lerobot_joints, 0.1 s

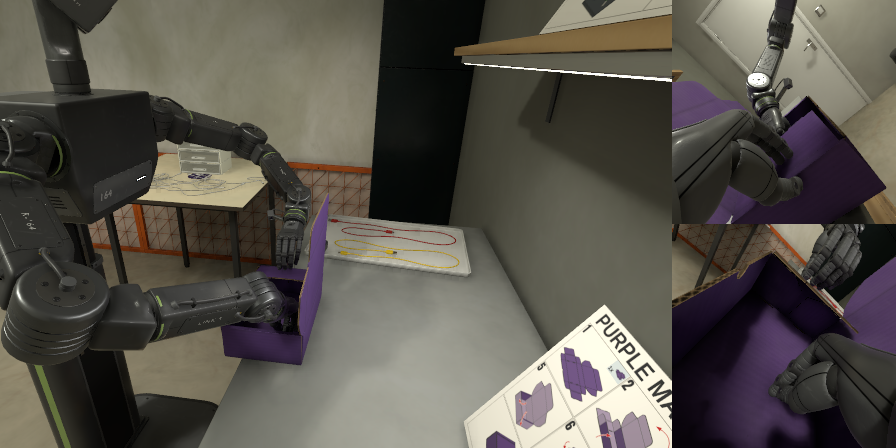R joints 59 40 -90 93 93 -35 -42, 466 -56 833, 2 10 -99, 17 98 11, 0, tips 11 41 102, 17 37 104, 4 41 104, -10 42 102, -23 44 92. L joints 61 56 -91 99 -35 37 87, 433 103 905, 1 -46 -89, -3 89 -46, 22, tips 12 -22 104, 17 -57 106, 3 -58 106, -10 -56 102, -23 -58 92. Torso joints 772. Base. Camera 655 -718 1392, -10 91 -40, 99 12 3
{"right_j1.pos": 58.7, "right_j2.pos": 40.1, "right_j3.pos": -89.6, "right_j4.pos": 92.6, "right_j5.pos": 92.8, "right_j6.pos": -34.6, "right_j7.pos": -41.5, "right_grip.pos": 0, "right_thumb_x.pos": 11.1, "right_thumb_y.pos": 41.1, "right_thumb_z.pos": 101.8, "right_index_x.pos": 17.4, "right_index_y.pos": 37.3, "right_index_z.pos": 103.7, "right_middle_x.pos": 4.1, "right_middle_y.pos": 40.6, "right_middle_z.pos": 103.6, "right_ring_x.pos": -10.4, "right_ring_y.pos": 42.3, "right_ring_z.pos": 102.4, "right_little_x.pos": -23.3, "right_little_y.pos": 43.5, "right_little_z.pos": 92.2, "left_j1.pos": 61.0, "left_j2.pos": 55.8, "left_j3.pos": -91.4, "left_j4.pos": 99.1, "left_j5.pos": -35.2, "left_j6.pos": 37.1, "left_j7.pos": 87.3, "left_grip.pos": 28, "left_thumb_x.pos": 11.6, "left_thumb_y.pos": -22.3, "left_thumb_z.pos": 104.1, "left_index_x.pos": 16.6, "left_index_y.pos": -57.0, "left_index_z.pos": 106.2, "left_middle_x.pos": 3.2, "left_middle_y.pos": -57.6, "left_middle_z.pos": 105.6, "left_ring_x.pos": -10.4, "left_ring_y.pos": -55.7, "left_ring_z.pos": 102.2, "left_little_x.pos": -22.7, "left_little_y.pos": -57.8, "left_little_z.pos": 91.9, "t1.pos": 772.2, "forward.pos": 0.0, "left.pos": 0.0, "turn_left.pos": 0.0}

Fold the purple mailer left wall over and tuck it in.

{"right_j1.pos": 57.8, "right_j2.pos": 39.6, "right_j3.pos": -89.8, "right_j4.pos": 91.3, "right_j5.pos": 93.3, "right_j6.pos": -34.4, "right_j7.pos": -42.8, "right_grip.pos": 0, "right_thumb_x.pos": 16.5, "right_thumb_y.pos": 65.6, "right_thumb_z.pos": 86.3, "right_index_x.pos": 15.2, "right_index_y.pos": 23.9, "right_index_z.pos": 96.3, "right_middle_x.pos": 4.4, "right_middle_y.pos": 32.7, "right_middle_z.pos": 100.0, "right_ring_x.pos": -10.4, "right_ring_y.pos": 42.2, "right_ring_z.pos": 102.5, "right_little_x.pos": -23.4, "right_little_y.pos": 43.5, "right_little_z.pos": 92.2, "left_j1.pos": 61.1, "left_j2.pos": 55.5, "left_j3.pos": -91.5, "left_j4.pos": 98.7, "left_j5.pos": -35.3, "left_j6.pos": 37.0, "left_j7.pos": 87.4, "left_grip.pos": 27, "left_thumb_x.pos": 11.6, "left_thumb_y.pos": -22.3, "left_thumb_z.pos": 104.1, "left_index_x.pos": 16.5, "left_index_y.pos": -57.6, "left_index_z.pos": 106.4, "left_middle_x.pos": 3.2, "left_middle_y.pos": -55.6, "left_middle_z.pos": 104.6, "left_ring_x.pos": -10.4, "left_ring_y.pos": -55.7, "left_ring_z.pos": 102.2, "left_little_x.pos": -23.2, "left_little_y.pos": -57.2, "left_little_z.pos": 91.8, "t1.pos": 771.2, "forward.pos": 0.0, "left.pos": -0.1, "turn_left.pos": 0.0}
